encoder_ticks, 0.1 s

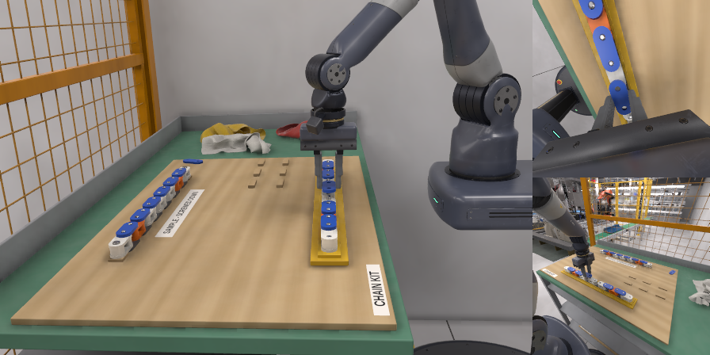R joints -28 30 100 0 49 -62, 411 185 85, 0 0 -100, 100 0 0, 27. Torso joints 505. Base. Camera 398 1256 422, 13 -95 -29, -99 -12 -5
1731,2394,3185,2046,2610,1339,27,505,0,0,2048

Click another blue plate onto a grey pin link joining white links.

1732,2401,3186,2046,2602,1338,0,505,0,0,2048
